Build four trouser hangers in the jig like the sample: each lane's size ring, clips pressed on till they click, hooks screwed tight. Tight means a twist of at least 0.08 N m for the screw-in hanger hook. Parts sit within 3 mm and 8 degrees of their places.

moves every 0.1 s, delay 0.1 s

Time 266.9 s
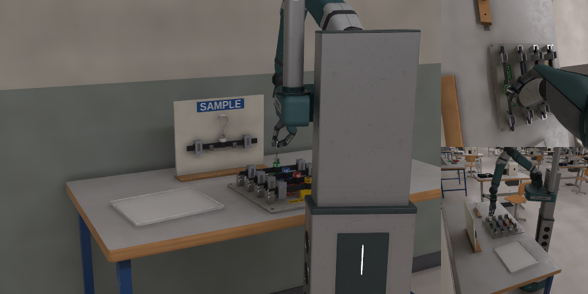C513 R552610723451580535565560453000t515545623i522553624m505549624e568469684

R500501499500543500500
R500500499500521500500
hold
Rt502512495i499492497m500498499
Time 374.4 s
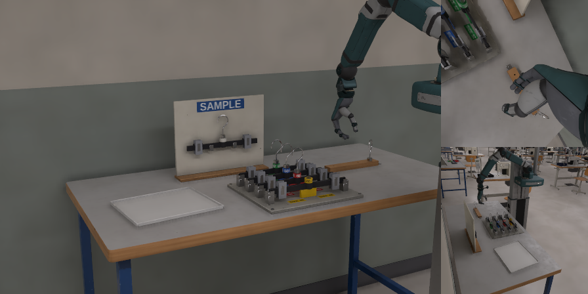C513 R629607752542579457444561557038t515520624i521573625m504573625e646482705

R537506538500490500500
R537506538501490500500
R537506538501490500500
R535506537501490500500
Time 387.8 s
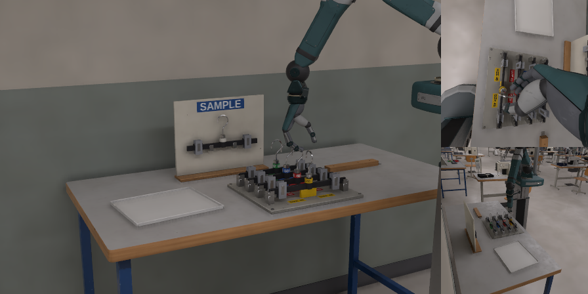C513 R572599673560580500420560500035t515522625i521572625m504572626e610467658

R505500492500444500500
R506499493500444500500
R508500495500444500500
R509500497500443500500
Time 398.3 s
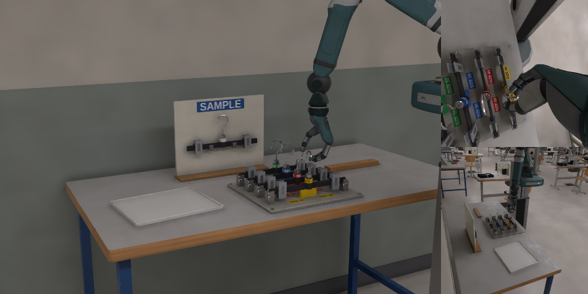C513 R573608676447580529570560461023t515528625i521567625m504565625e610467657

R497502501t500505500i500496500m500495500
Rt500505500i500496500m500495500
R499501500t500505500i500496500m500495500
R500501499t500505500i500496500m500495500
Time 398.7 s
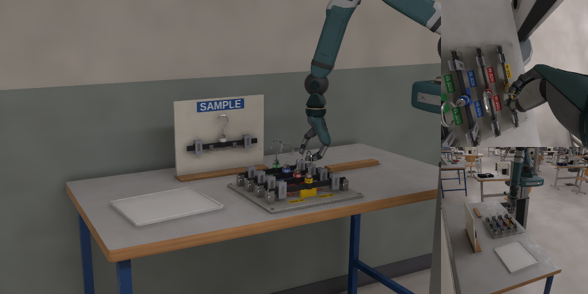C513 R572609677447580529570560461011t515534625i521562625m504559625e610468657

R502502498500501500500t500505500i500496500m500495500
R502502497500506500500t500505500i500495500m500495500
R502501497500513500500t500505500i500495500m500495500
R501500498500530500500t500505500i500495500
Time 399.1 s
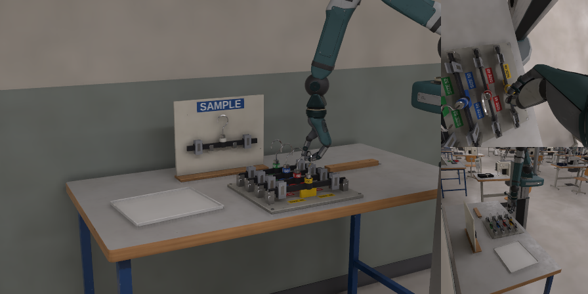C513 R573609676451580535565560454000t515539625i521556626m505553626e609468657

R501500498500547500500t500505498i500498499m500499499
R500500498500554500500t501513495i499494497m500498498
R499500499500555500500t502519492i499489495m500495497
R499500499500556500500t503519491i499487494m500494497
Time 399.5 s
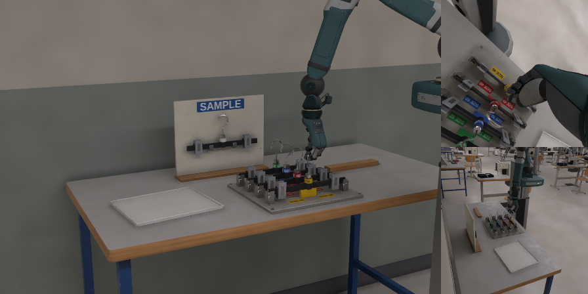C513 R575609676488580559516560422000t515545623i521555625m505551625e608470655

R499500499500556500500t502517492i499488495
R499500499500556500500
R498500499500556500500t502515493
R498500500500556500500
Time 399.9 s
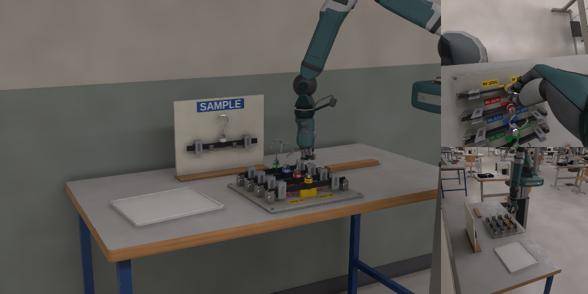C513 R576609675536580548452560436000t515546622i521554624m504550624e606472657

R498500500500556500500
R498501500500555500500
R498501500500555500500
R498500501500556500500
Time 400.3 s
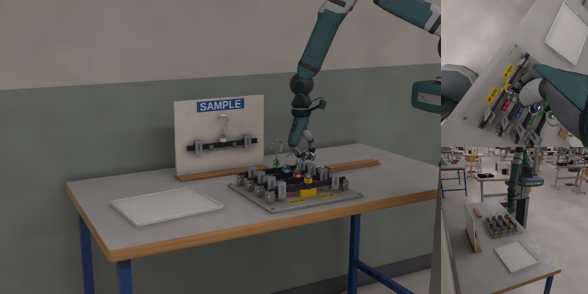C513 R577610674560580505421561492000t515546623i521553624m504550624e607473661

R498500501500556500500
R499500501500556500500
R500500501500556500500
R500500501500555500500
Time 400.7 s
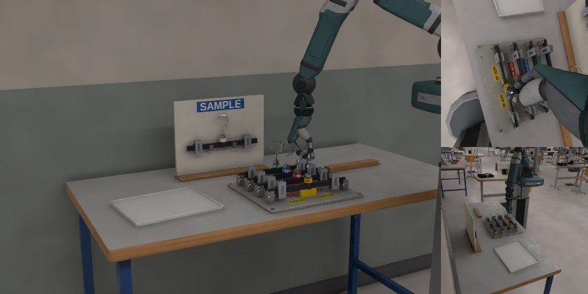C513 R575610672544579459442561554000t515546622i521554624m504550624e609472664

R500500501501555500500
R501500501500556500500
R501500501500556500500
R502500501500556500500
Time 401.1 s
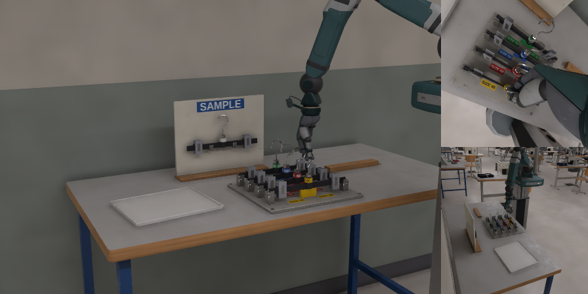C513 R573609672499580440502560580000t515546622i521554624m504550624e611470664

R502500501500555500500
R502500501500555500500
R503501500500556500500
R503501500500556500500
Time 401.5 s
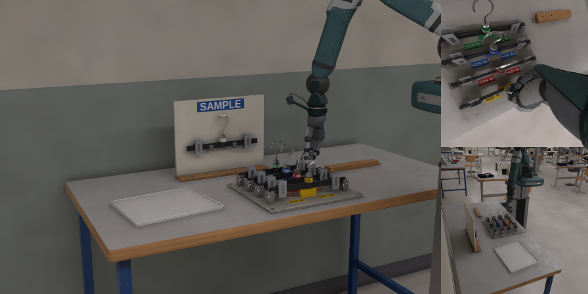C513 R572609673454580461560560552000t515546623i521553624m504549624e611468662

R503500500500556500500
R503500499500556499500
R502501499500552499500
R501501500500532500500
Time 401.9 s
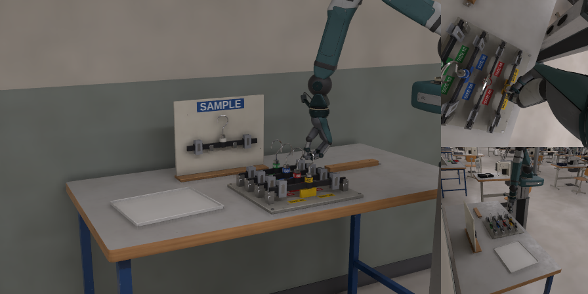C513 R572610675440580506580560491000t515546623i521553624m504549624e610468658

hold
R501500500500502500500
hold
hold
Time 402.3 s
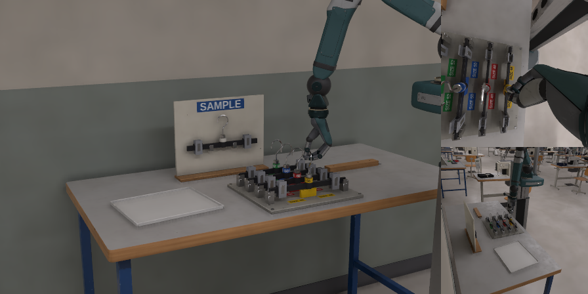C513 R573610675441580513578560483000t515546623i521553624m504550624e610468658

R501500500500489500500i499490496
R501499501500480500500t502507497i500497498m500503500
R501499501500479500500t501489501i500509501m500513502
R501499501500480500500t500477502i500515501m500516501
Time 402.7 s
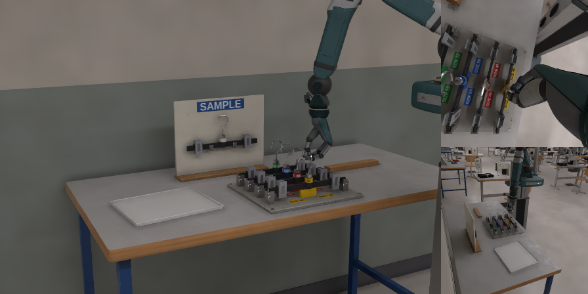C513 R573609675440580500580560500000t515544622i521556624m504554624e610468659

R500498501500481500500t500477502i500516501m500518501
R500497501500480500500
R501494502500471500500i500505500
R502489504500461500500
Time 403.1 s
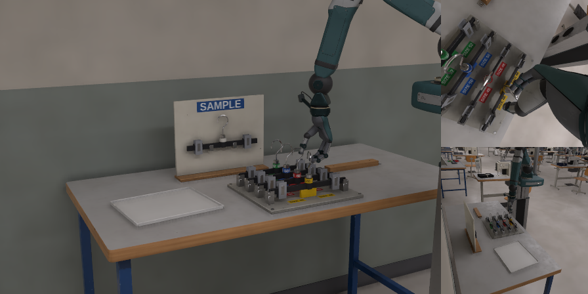C513 R573608674444580479575560528034t515522624i521571625m504572625e612467661

R502483507500454500500
R501481509500449500500
R497485508500446500500
R494492504500444500500
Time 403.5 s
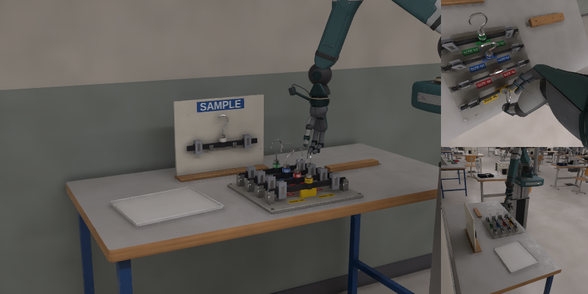C513 R575601676473580446536560571036t515521624i521572625m504572626e617463664

R491497501500443500500
R490499499500443500500
R491500496500444500500
R493500495500444501500
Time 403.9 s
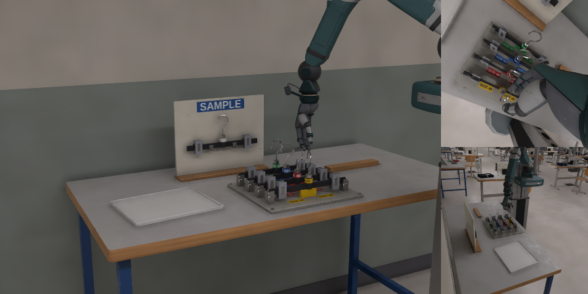C513 R573600676524580444470561574036t515521624i521572625m504572626e614466664

R494500493500444501500
R495500492500443500500
R497500491500443500500
R499500491500444500500
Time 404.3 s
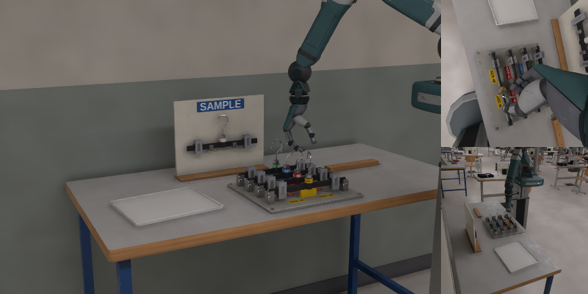C513 R572600674557580481424560525036t515521624i521572625m504572626e611468661

R501500491500444500500
R503499491500444500500
R505500492500444500500
R507500493500444500500
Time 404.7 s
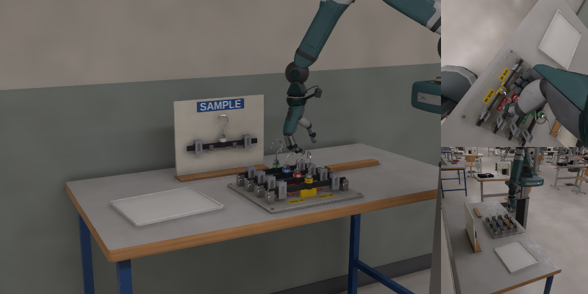C513 R573600672552580530431560460036t515521624i521572625m504572626e610467655

R508500495500443500500
R508500496500444500500
R509500498500444499500
R509500500500444499500
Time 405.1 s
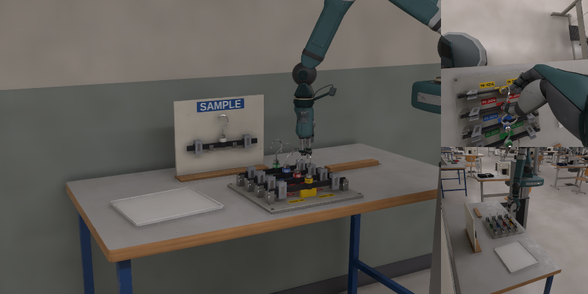C513 R575600671511580559485560422036t515521624i521572625m504572626e611464652

R510501502500444500500
R509503504500443500500
R509508506500443500500
R507513507500447500500
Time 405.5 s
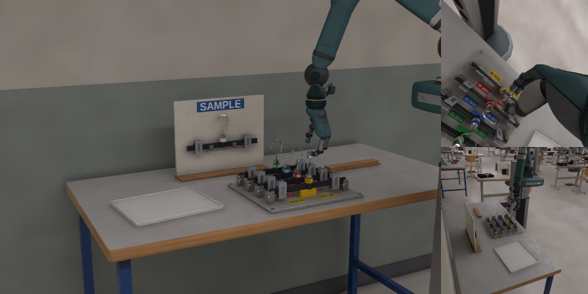C513 R577602673462580547549560437036t515521624i521572625m504572626e613462653

R504512506500462499500
R501508505500478499500
R500504503500490500500
hold
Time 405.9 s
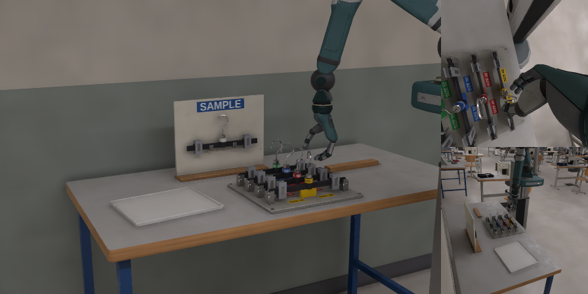C513 R577606674448580529570560461036t515521624i521572625m504572626e612464656

hold
hold
R495504501t500506500i500495500m500495500
R490507502
R489507504t500506500i500495500m500494500
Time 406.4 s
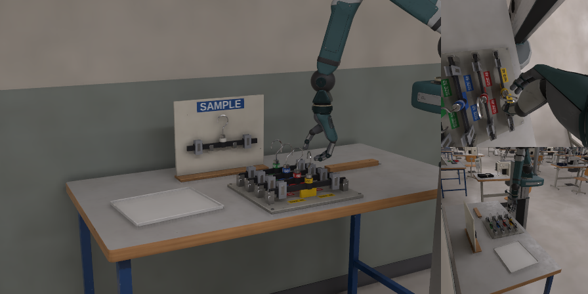C513 R576607674448580529570560461030t515524625i521569625m504570626e611466656

R491504505t500505500i500495500m500494500
R494502504t500504500i500495500m500494500
R496502502t500504500i500495500m500494500
R498502500t500504500i500495500m500494500
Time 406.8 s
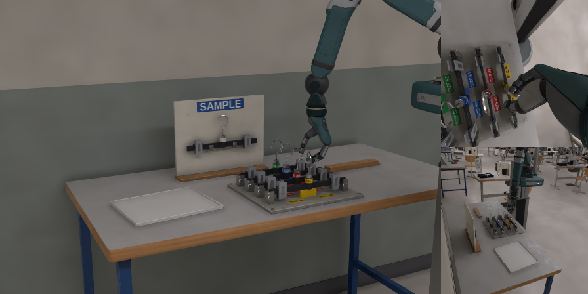C513 R572609676448580529570560461018t515530625i521563625m504562626e609468657

Rt500505500i500495500m500494500
R501501499t500505500i500495500m500494500
R502502499500501500500t500505500i500494500m500494500
R503502498500506500500t500505500i500494500m500495500
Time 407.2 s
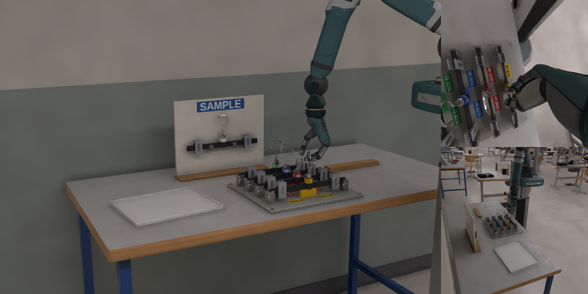C513 R572609676448580529570560461005t515536625i521557626m504555626e609468657

R502501498500514500500t500505500i500494500
R501500498500530500500t500505500
R501500498500545500500t500505498i500496498m500497498
R500500498500552500500t501512495i499492496m500495497
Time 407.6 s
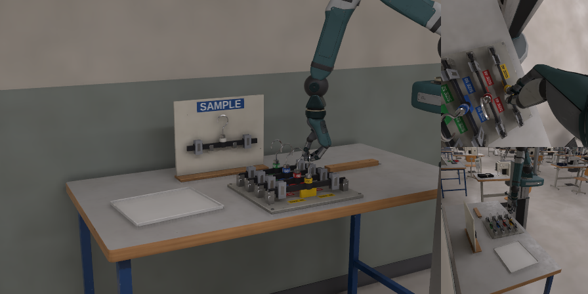C513 R574610676460580545553560440000t515539625i521552626m504551626e608469656

R499500499500553500500t502518492i499488494m500494496
R499500499500553500500t502519492i499487494m500494497
R499500499500553500500
R499500499500553500500m501495498
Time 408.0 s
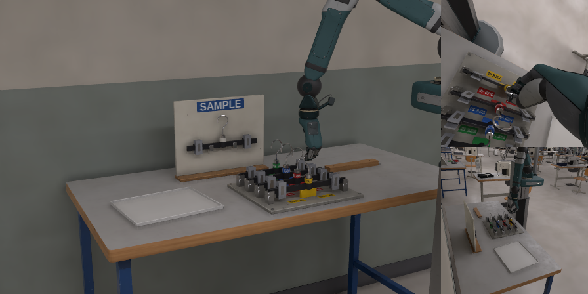C513 R575610676505580560494560420000t515544623i522550625m504548624e606471656

R499500500500553500500
R499500500500553500500
R499500500500554500500
R499500500500554500500
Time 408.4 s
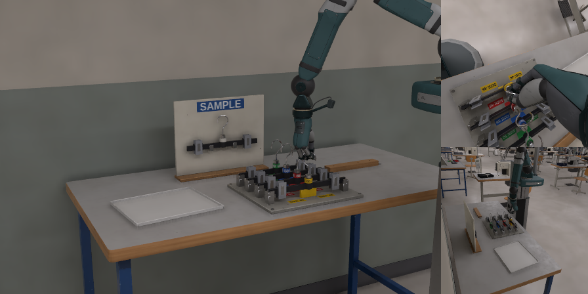C513 R576610675547580538439560449000t515544623i523550625m505548624e606473658

R499500500500553500500
R499500500500553500500
R499500501500553500500
R499500501501553500500
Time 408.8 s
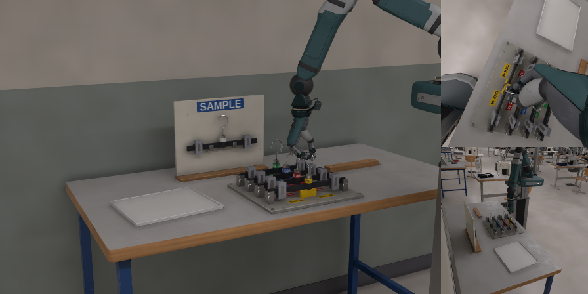C513 R576610673560579493421561509000t515544623i523550625m505548624e607473662

R499501501501553501500
R500501501501554500500
R500501501500553500500
R500501502500553500500
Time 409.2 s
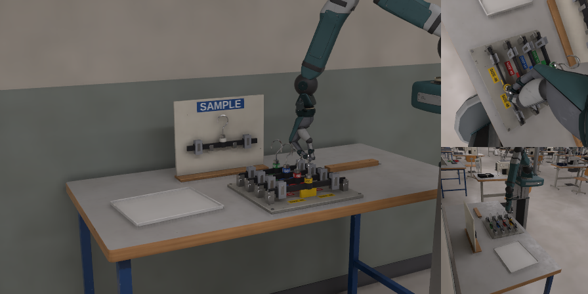C513 R575610672537580452452560563000t515544623i523550625m505548624e609472664

R501501501500552500500
R501501501500544500500t502513495i497490496m500496498
R501501500500534500500t502511495i497492496m500497498
R501501500500525500500t502514494i498490496m500496498
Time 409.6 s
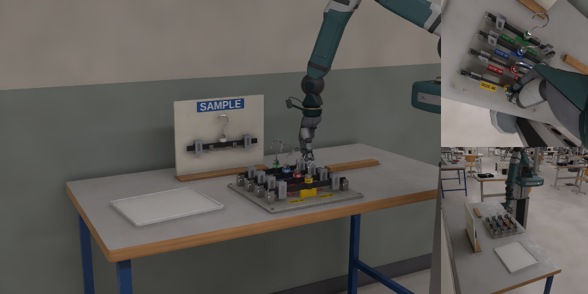C513 R573610672497580440504560580000t515543623i522550625m505548624e610471664

R501501500500518500500t503517493i499489495
R501500500500510499500i499488495m500495498
hold
hold
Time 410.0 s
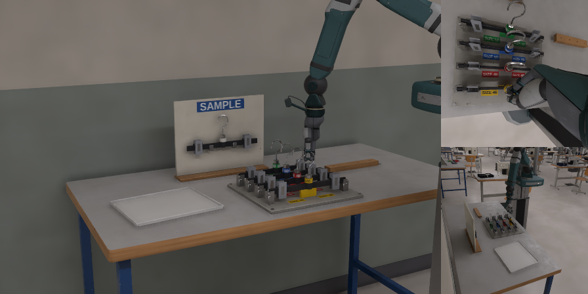C513 R573610672484580442522560577000t514542623i522549625m505548624e611470664

R501501500500503500500t503518492
R501500500500506500500
R501500500500505500500
hold
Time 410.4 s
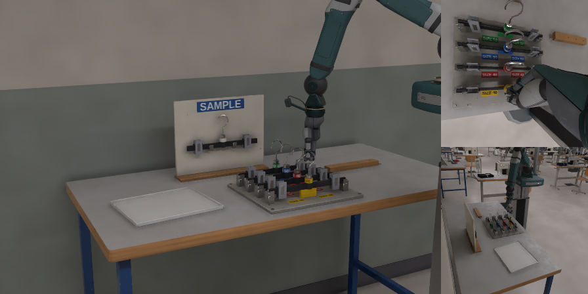C513 R573610672482580443524560576000t514542623i522549625m505547624e611470664

hold
R500501501500490500500t503515494i498492496m500498498
R500501501500478500500t502501498i500505500m499509501
R500501501500475500500t501485501i500513501m499518502
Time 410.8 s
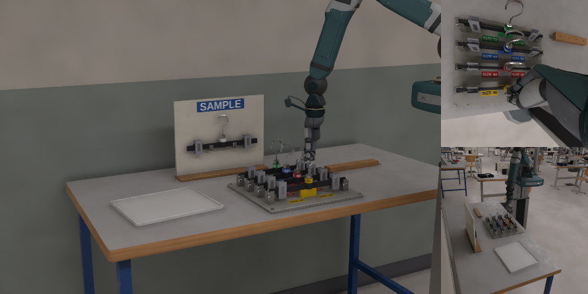C513 R573611672488580441515560578000t514542623i521550625m505548624e610471664

R500501502500476500500t501479502i501520501m500523503
R500499502500479500500t500481502i500518501m500518501
R500499501500482500500t500491500m500516500
R500499501500485500500t500497500m499517501
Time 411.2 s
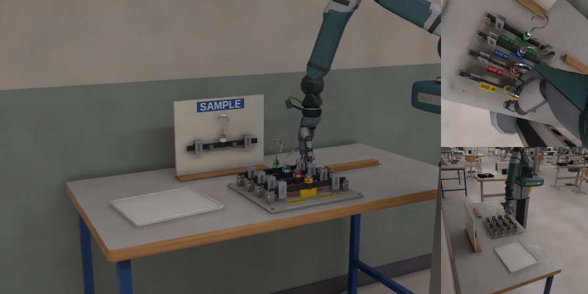C513 R574610673508580441489560579029t515523625i522570626m505563623e610471665

R500497501500486500500m499517502
R500493501500489500500m499516503
R500487502500493500500m499515503
R499477503500496500500
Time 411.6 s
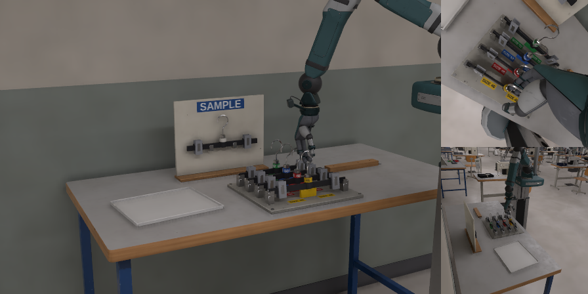C513 R574608673519580443475560576038t515522625i521572626m504577625e611469664

R502469500m500495501
R513466494500499500500m500490500
R526466489500498500500
R536469485
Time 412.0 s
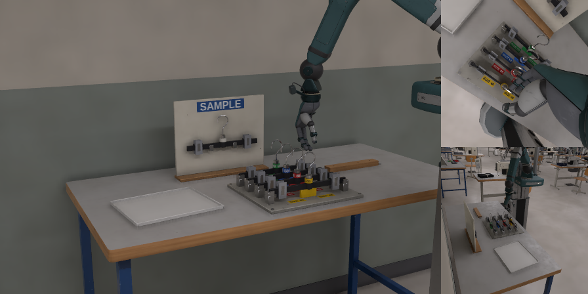C513 R578595671521580444472560575037t515522625i521572626m504575626e621458660

R539472483
R534477485500499499500
R526483489
R514492495
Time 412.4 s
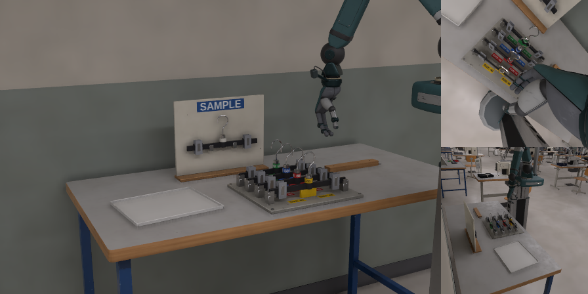C513 R593584665521580444471560575036t515522625i521572626m504573626e634447653

R504498499
R500500500
hold
hold
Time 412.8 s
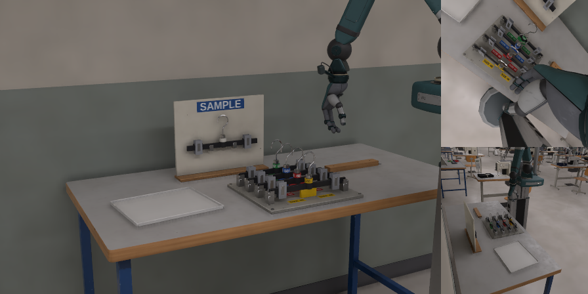C513 R595582664522580444471560574036t515522625i521572626m504573626e635446653

hold
hold
hold
hold
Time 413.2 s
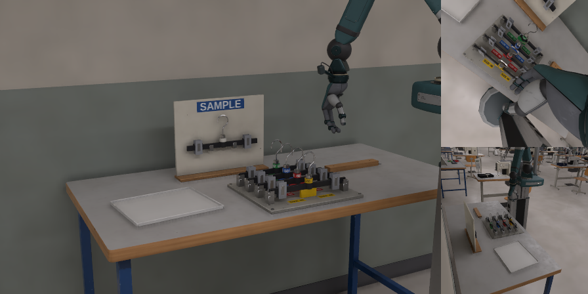C513 R595582664522580444471560574036t515522625i521572626m504573626e635446653

hold
hold
hold
hold
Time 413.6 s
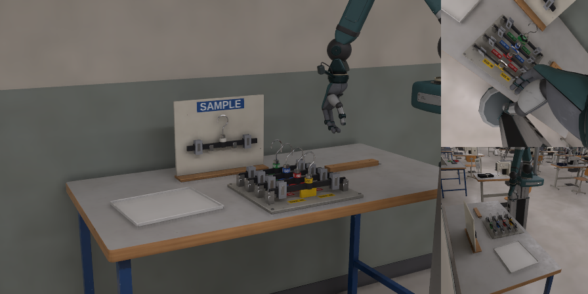C513 R595582664522580444471560574036t515522625i521572626m504573626e635447653

done
